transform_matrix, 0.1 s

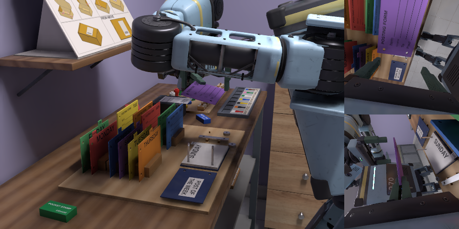R 391 -143 1050, -65 75 -14, 21 0 -98, 4. L 337 20 1091, 0 0 -100, -100 -1 0, 110. Base. Camera 73 1080 1357, 31 -90 -31, -95 -32 0
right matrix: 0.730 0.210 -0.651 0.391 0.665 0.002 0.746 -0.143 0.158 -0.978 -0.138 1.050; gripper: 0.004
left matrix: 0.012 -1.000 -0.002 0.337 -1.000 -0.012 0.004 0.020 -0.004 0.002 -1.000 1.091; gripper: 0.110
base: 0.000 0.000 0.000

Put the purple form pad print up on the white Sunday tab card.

right matrix: 0.745 0.062 -0.664 0.375 0.665 0.008 0.747 -0.108 0.052 -0.998 -0.035 1.050; gripper: 0.000
left matrix: 0.012 -1.000 -0.002 0.336 -1.000 -0.012 0.004 0.020 -0.004 0.002 -1.000 1.091
